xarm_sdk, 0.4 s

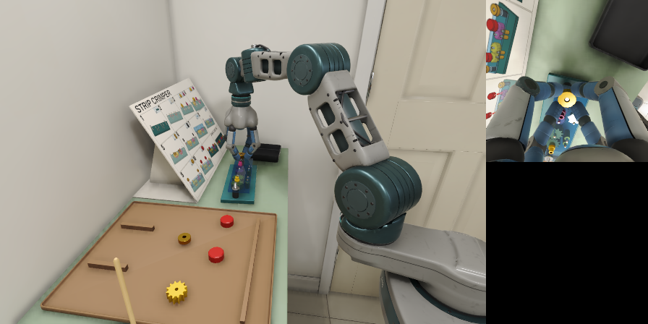R 548 -366 865, 0 0 -100, -91 41 0, 25, tips 0 -21 157, 22 0 158, 0 22 157, -22 0 158. Base. Camera 377 440 1232, 18 -88 -44, -98 -20 0
arm.set_servo_cartesian([548.1, -365.9, 864.5, -179.9, 0.1, -114.2])
arm.set_gripper_position(132)
arm.move_thumb(0.0, -21.5, 157.5)
arm.move_index(21.8, 0.0, 157.7)
arm.move_middle(0.0, 22.5, 157.4)
arm.move_ring(-22.0, 0.0, 157.7)
base.move(0.0, 0.0, 0.0)

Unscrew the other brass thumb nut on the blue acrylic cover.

arm.set_servo_cartesian([548.3, -365.9, 863.8, -179.9, 0.1, -66.9])
arm.set_gripper_position(32)
arm.move_thumb(0.0, -10.5, 152.2)
arm.move_index(4.6, 0.0, 148.9)
arm.move_middle(0.0, 6.0, 149.5)
arm.move_ring(-4.7, 0.0, 149.1)
